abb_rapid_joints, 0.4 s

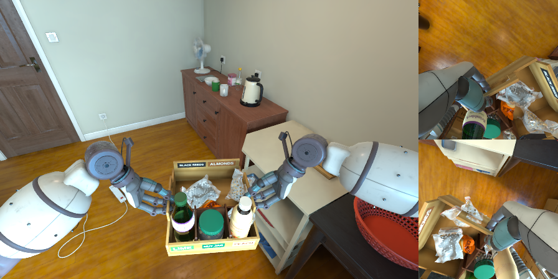R joints 79 51 -80 111 93 -71 132, 574 -65 1003, -21 85 -48, 9 -47 -88, 4, tips 20 52 151, 29 75 154, 5 78 154. L joints 25 49 -14 126 72 -94 145, 519 197 1006, 19 -86 -47, 11 -46 88, 6, tips 20 -49 152, 28 -74 153, 4 -76 153. Torso joints 546. Base. Head 8 36. Camera 147 13 1541, 80 11 -59, 14 -99 0
T_ROB_R: MoveAbsJ [79.2,51.2,-79.7,110.7,92.8,-71.4,132.3], vmax, fine, tool0;
T_ROB_R: g_MoveTo 3.7;
T_ROB_R: Set_thumb [20.1,52.5,151.1];
T_ROB_R: Set_index [29.1,75.2,153.9];
T_ROB_R: Set_middle [4.9,78.0,153.9];
T_ROB_L: MoveAbsJ [24.8,48.5,-14.2,126.2,72.2,-94.4,145.4], vmax, fine, tool0;
T_ROB_L: g_MoveTo 5.7;
T_ROB_L: Set_thumb [20.0,-48.8,151.9];
T_ROB_L: Set_index [28.3,-73.9,153.2];
T_ROB_L: Set_middle [4.3,-76.1,153.4];
Set_torso [546.4];
Set_base [0.0,0.0,0.0];
Set_head [8.1,36.0];

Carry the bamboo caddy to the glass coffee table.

T_ROB_R: MoveAbsJ [79.2,51.7,-79.4,110.6,93.7,-71.6,132.1], vmax, fine, tool0;
T_ROB_R: g_MoveTo 0.0;
T_ROB_R: Set_thumb [26.0,77.6,140.0];
T_ROB_R: Set_index [29.0,54.5,145.3];
T_ROB_R: Set_middle [5.5,64.9,148.8];
T_ROB_L: MoveAbsJ [24.4,48.9,-13.5,126.3,72.8,-94.3,145.4], vmax, fine, tool0;
T_ROB_L: g_MoveTo 0.3;
T_ROB_L: Set_thumb [23.4,-71.9,142.9];
T_ROB_L: Set_index [29.0,-52.7,144.0];
T_ROB_L: Set_middle [5.6,-63.1,147.5];
Set_torso [547.4];
Set_base [4.9,1.8,2.3];
